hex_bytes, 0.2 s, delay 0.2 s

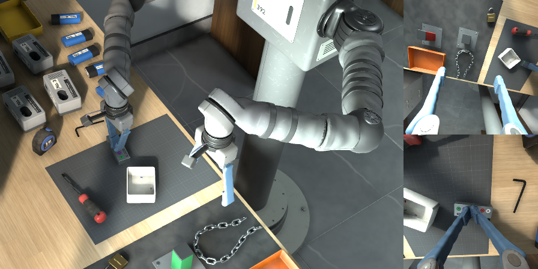R -115 1490 1201, 0 100 0, -65 0 76, 0. L 131 1244 910, 0 100 0, -63 0 78, 124. Camera 1526, 7 76 64, 100 -9 0

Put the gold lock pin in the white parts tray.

8017FB756800800800FFF800800800800800800000
